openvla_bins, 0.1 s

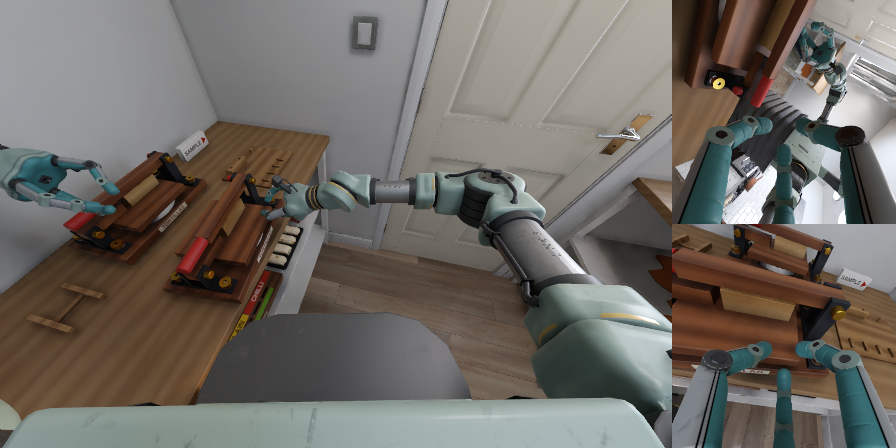R -182 -45 626, -84 11 53, 39 -57 73, 32, tips 0 -24 147, 21 12 147, -21 12 147. L -447 -44 428, 87 40 28, 36 -91 19, 32, tips 0 24 146, 21 -12 146, -21 -12 147. Base. Camera 555, 0 -64 -77

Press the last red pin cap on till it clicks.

128 128 128 128 128 128 57 128 128 128 128 128 128 128 128 128 128 128 128 128 128 128 57 128 128 128 128 128 128 128 128 128 128 128 128
